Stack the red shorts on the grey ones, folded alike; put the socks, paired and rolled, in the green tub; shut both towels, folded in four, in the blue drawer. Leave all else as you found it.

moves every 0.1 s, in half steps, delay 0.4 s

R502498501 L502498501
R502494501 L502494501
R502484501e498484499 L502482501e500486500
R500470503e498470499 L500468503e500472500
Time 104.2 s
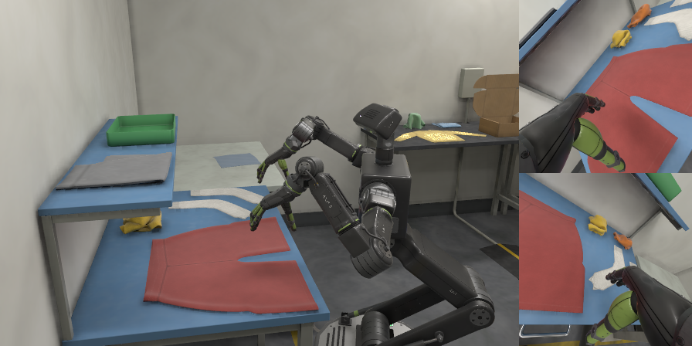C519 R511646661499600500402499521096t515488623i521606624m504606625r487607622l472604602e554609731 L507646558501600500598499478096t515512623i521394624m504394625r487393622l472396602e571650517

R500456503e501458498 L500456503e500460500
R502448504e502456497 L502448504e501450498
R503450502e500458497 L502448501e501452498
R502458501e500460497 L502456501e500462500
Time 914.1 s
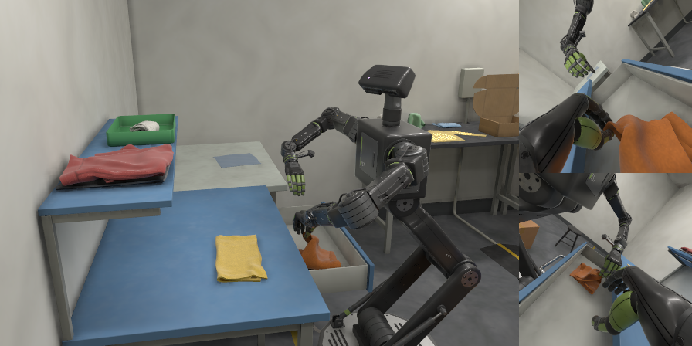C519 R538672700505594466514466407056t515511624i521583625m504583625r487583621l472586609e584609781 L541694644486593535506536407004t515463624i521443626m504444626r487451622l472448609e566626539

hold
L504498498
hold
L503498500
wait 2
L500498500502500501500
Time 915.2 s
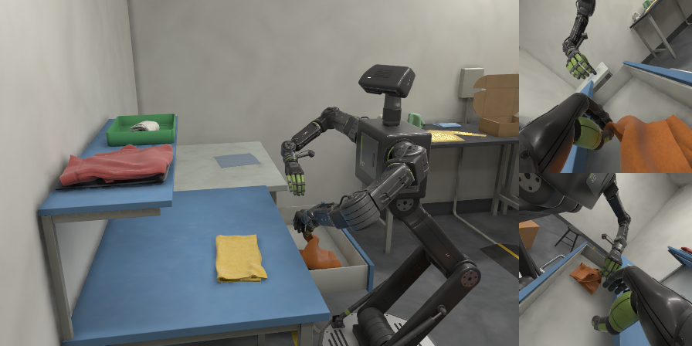C519 R538672700505594466514466407056t515511624i521583625m504583625r487583621l472586609e584609781 L542693645486592536506537407004t515463624i521443626m504444626r487451622l472448609e567626539

L490508517501494506500
L491510516499494504500
L492514514499496504500
L493518513501496506500
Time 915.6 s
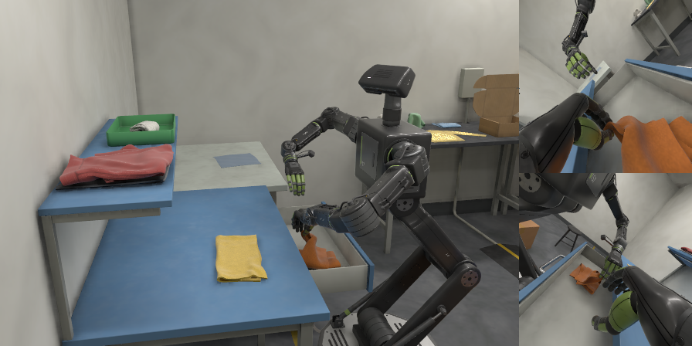C519 R538672700505594466514466407056t515511624i521583625m504583625r487583621l472586609e584609781 L540694648483592536507537408004t515463624i521443626m504444626r487451622l472448609e568633540

L495520511501496506500
L496522509499496504500
L495524506499498504500
L499524504499498504500
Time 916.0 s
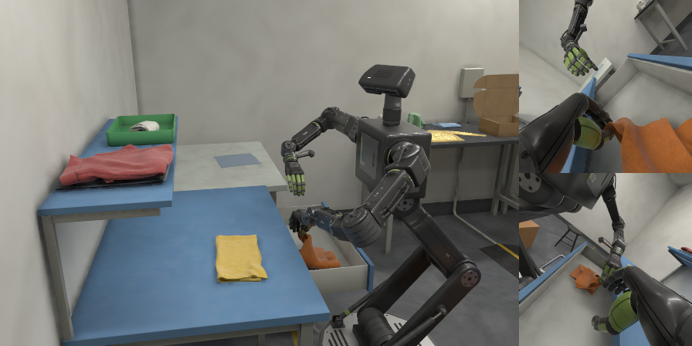C519 R538672700505594466514466407056t515511624i521583625m504583625r487583621l472586609e584609781 L537697652478591535509537408004t515463624i521443626m504444626r487451622l472448609e570642543

L499522502
L499524502500498503500
L499526502
L500524500500500503500
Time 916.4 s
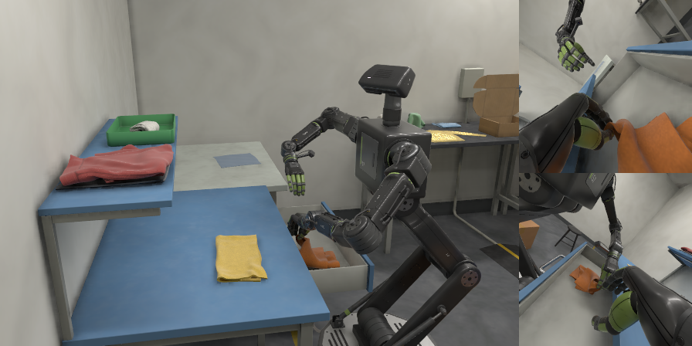C519 R538672700505594466514466407056t515511624i521583625m504583625r487583621l472586609e584609781 L536702655475591534510537408004t515463624i521443626m504444626r487451622l472448609e572648546

L501512498
hold
hold
hold
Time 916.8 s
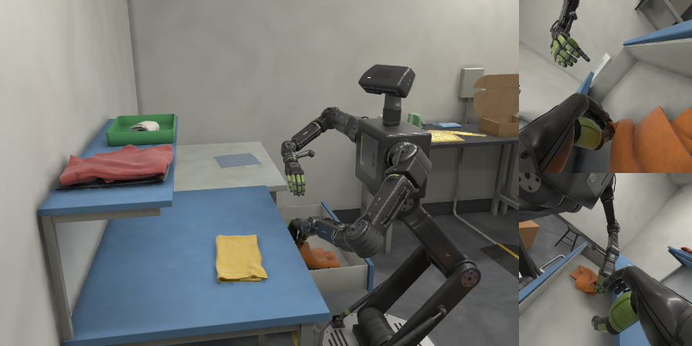C519 R538672700505594466514466407056t515511624i521583625m504583625r487583621l472586609e584609781 L535708655472590533511537408004t515463624i521443626m504444626r487451622l472448609e573652548

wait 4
L507492497500502497500
L514486495500504493500
L516488494501506491500
L518492496503506492500
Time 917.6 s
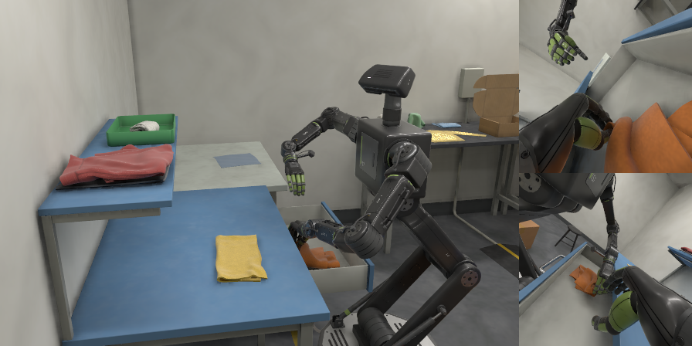C519 R538672700505594466514466407056t515511624i521583625m504583625r487583621l472586609e584609781 L535709655472590534510538408004t515463624i521443626m504444626r487451622l472448609e573653548

L520496497505508494500
L521500495505508494500
L520504497505508494500
L518508496505506494500
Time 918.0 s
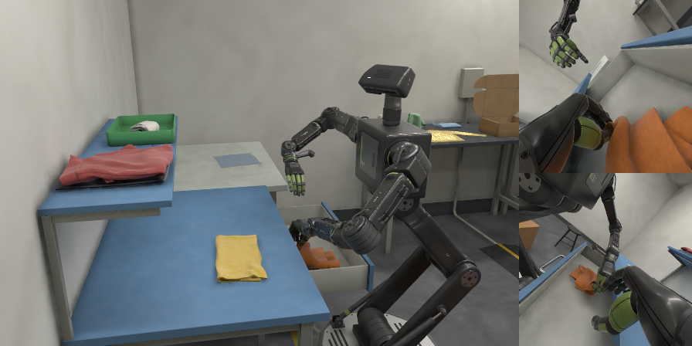C519 R538672700505594466514466407056t515511624i521583625m504583625r487583621l472586609e584609781 L538708655477591535509538408004t515463624i521443626m504444626r487451622l472448609e571649547

L509506494
L505500496500502497500
hold
hold
